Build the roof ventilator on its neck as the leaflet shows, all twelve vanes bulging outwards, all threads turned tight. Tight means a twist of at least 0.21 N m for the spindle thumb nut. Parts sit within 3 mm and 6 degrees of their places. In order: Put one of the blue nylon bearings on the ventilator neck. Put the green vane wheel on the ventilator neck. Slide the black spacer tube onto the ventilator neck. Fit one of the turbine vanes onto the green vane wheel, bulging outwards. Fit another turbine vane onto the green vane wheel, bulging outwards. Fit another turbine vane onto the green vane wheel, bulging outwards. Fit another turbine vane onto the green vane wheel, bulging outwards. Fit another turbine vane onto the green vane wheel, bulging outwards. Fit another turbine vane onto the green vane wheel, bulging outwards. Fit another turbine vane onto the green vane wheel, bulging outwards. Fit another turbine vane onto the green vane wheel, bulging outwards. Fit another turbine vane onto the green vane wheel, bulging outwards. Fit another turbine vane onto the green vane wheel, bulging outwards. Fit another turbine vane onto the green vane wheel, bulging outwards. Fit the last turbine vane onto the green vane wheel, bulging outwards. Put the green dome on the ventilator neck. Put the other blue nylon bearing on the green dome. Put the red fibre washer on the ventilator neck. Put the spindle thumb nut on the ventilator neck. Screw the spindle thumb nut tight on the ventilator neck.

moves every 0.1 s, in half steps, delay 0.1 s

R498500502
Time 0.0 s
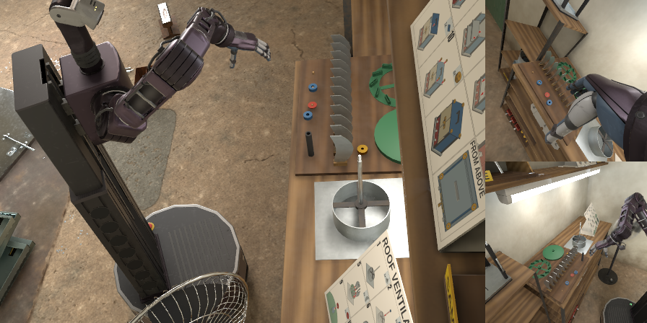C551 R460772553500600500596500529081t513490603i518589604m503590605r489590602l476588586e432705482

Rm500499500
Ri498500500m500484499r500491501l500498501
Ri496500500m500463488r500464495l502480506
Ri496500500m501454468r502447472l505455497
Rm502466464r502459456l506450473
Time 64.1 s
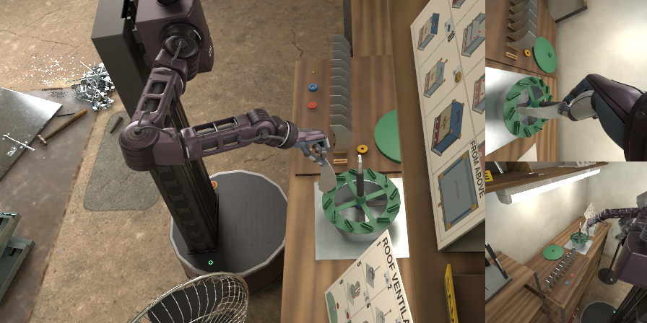C551 R502780462534586461580495559000t512534604i514544605m506538554r492535548l482534544e406733452

R498510417496548501500e499512498
R501510418498558501500
R504510434498562501500
R508508460500562500500
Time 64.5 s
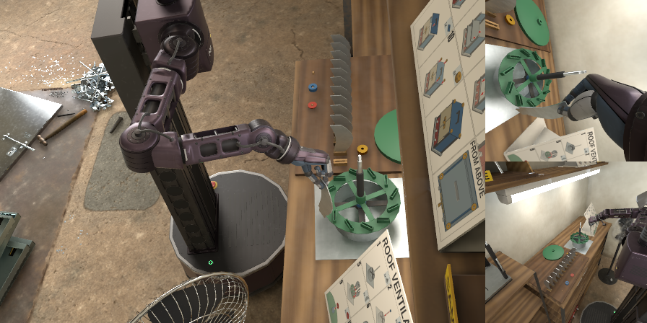C551 R501782446519586452595496531000t512534604i514544605m506538554r492536548l482534544e406734451

R511506485503558501500
R516506507502548499500
R520506524502536499500
R522508534500522500500
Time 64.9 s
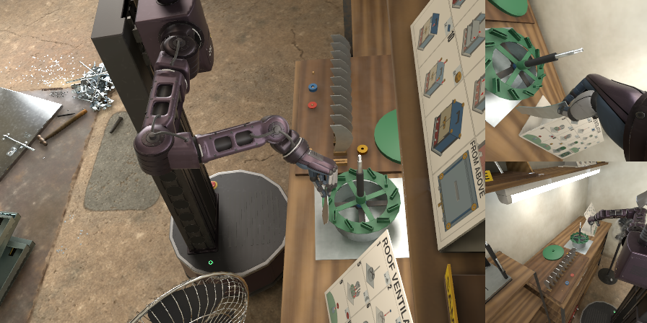C551 R503783443501586450600496495000t512534604i514544605m506538554r492536548l482534544e413736450

R521506539
R517506532
R510502520
R504502509
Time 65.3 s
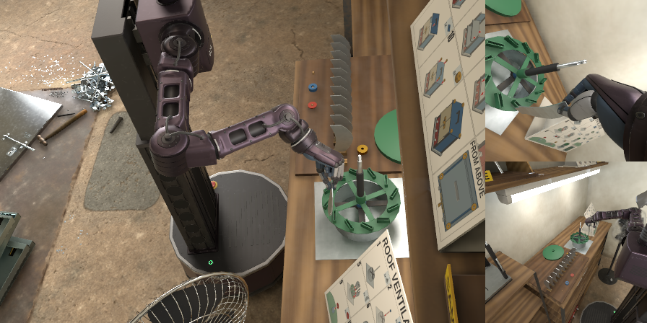C551 R507785448497587450599496489000t512534604i514544605m506538554r492536548l482534544e421738450

hold
R500500504
hold
hold
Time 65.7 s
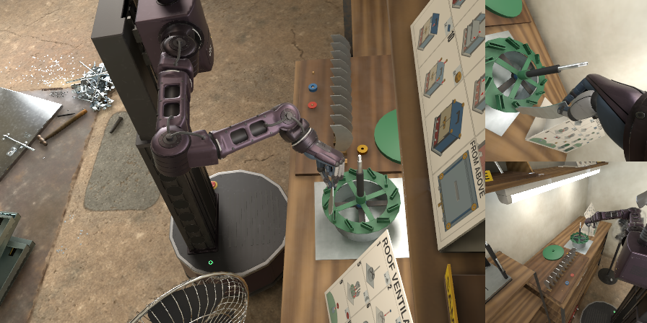C551 R507785449497587450599496489000t512534604i514544605m506538554r492536548l482534544e422738450

hold
R499500503499504496500
R499500503496508491500
R499502503495512487500
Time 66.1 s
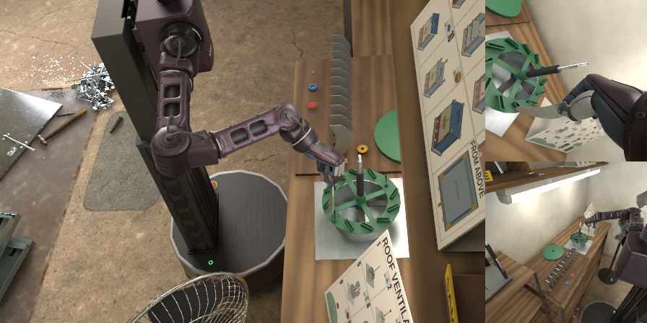C551 R507785449498586450599495487000t512534604i514544605m506538554r492536548l482534544e422738450

R499504503495514487500
R499504503495512487500
R499502503496510489500
hold
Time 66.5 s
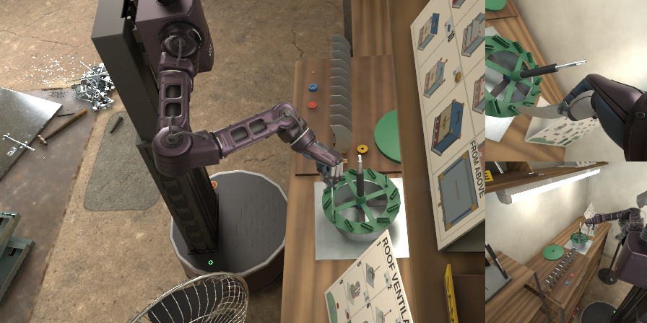C551 R507785449501585447597486480000t512534604i514544605m506538554r492536548l482534544e422739450

R499500503499504496500
hold
hold
hold
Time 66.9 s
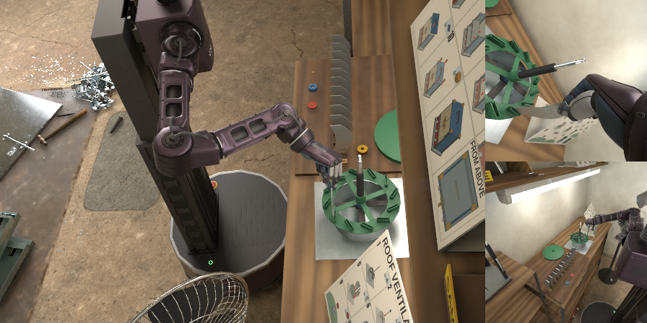C551 R506786449502584446596483477000t512534604i514544605m506538554r492536548l482534544e423739450

hold
hold
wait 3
R500500500500498500500
R502504499
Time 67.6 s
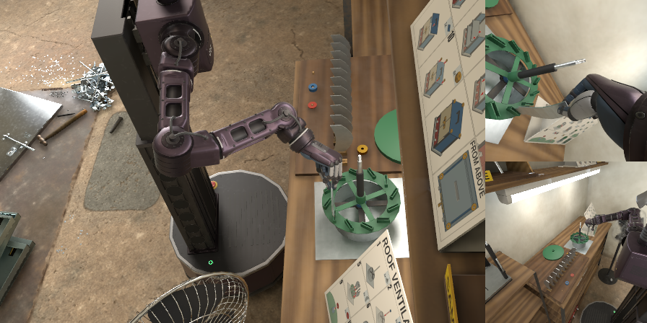C551 R506786449502584446596483477000t512534604i514544605m506538554r492536548l482534544e423739450

R502506499
R501508502
R501508502
R499508503
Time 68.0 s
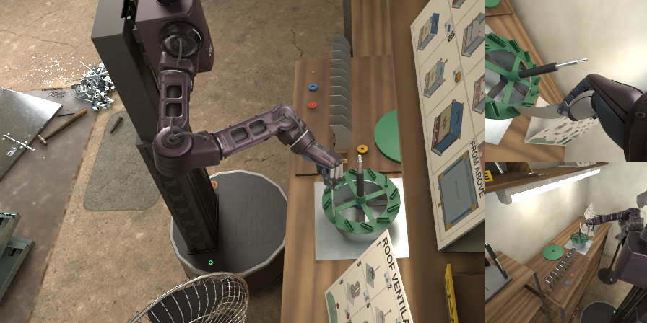C551 R507787449502584446596483478000t512534604i514544605m506538554r492536548l482534544e423739450

R499510503
R499512503
R500512504
R500512504498500501500
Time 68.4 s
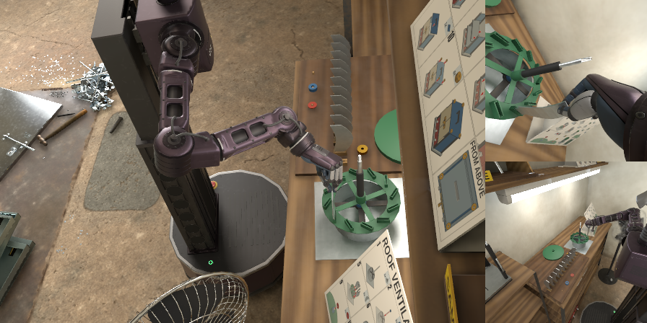C551 R507789449502584446596483478000t512534604i514544605m506538554r492536548l482534544e423739450

R500510504
R500508504
hold
hold
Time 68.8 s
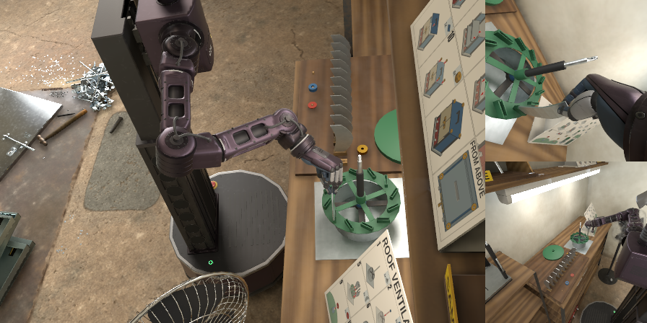C551 R506791449502584446596483478000t512534604i514544605m506538554r492536548l482534544e424739450

R501500502
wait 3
R505498502499498498500
R511498500499494498500
R516498496500488500500
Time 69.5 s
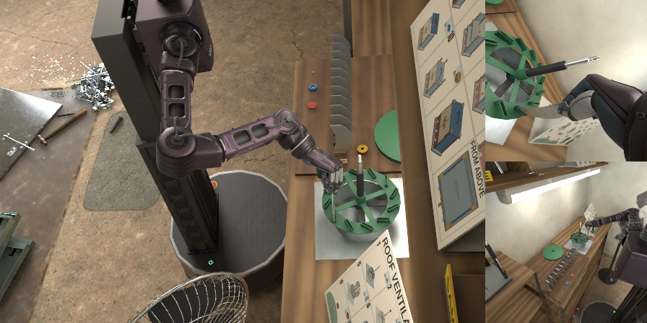C551 R507791449503584446596483479000t512534604i514544605m506538554r492536548l482534544e424739450

R516500492500482500500
R513498489500474500500
R512498487499470498500
R512500487500466500500
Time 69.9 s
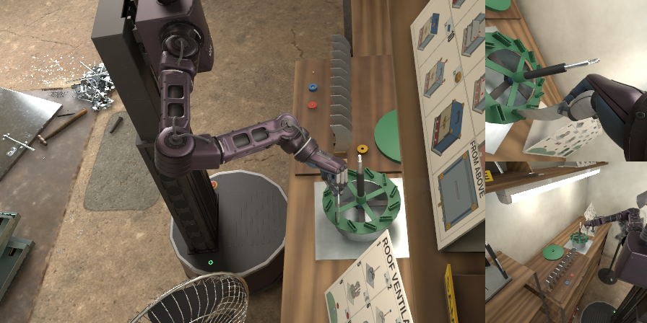C551 R510791447509584446598483489000t512534604i514544605m506538554r492536548l482534544e422739450

R516500485500462500500
R518500485500460500500
R518500486500460500500
R519500488500460500500
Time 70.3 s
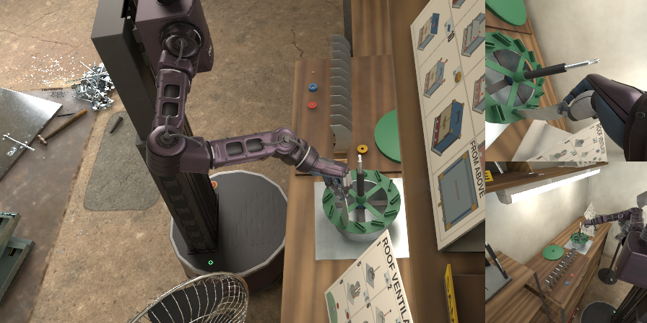C551 R513791444521584450598483513000t512534604i514544605m506538554r492536548l482534544e419737450

R520500490500462500500
R519500493499466498500
R517498494499470498500
R514498497500476500500
